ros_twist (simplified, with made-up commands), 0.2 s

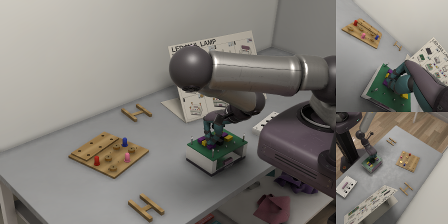R 415 -4 98, 8 -5 -100, 100 -4 8, 0, tips 15 42 124, 24 50 126, 6 50 125, -10 41 60, -21 40 54. Base. Camera -356 961 891, 62 -61 -49, -69 -73 3

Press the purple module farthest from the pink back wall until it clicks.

twist: {linear: {x: -0.003, y: 0.000, z: -0.029}, angular: {x: 0.00, y: 0.00, z: 0.00}}
gripper: {position: 0.000}
thumb: {thumb_x: 0.001, thumb_y: 0.034, thumb_z: -0.010}
index: {index_x: -0.008, index_y: -0.021, index_z: -0.008}
middle: {middle_x: 0.000, middle_y: -0.020, middle_z: -0.009}
ring: {ring_x: 0.000, ring_y: 0.000, ring_z: 0.000}
little: {little_x: 0.000, little_y: 0.000, little_z: 0.000}
cmd_vel: {linear: {x: 0.000, y: 0.000}, angular: {z: 0.00}}
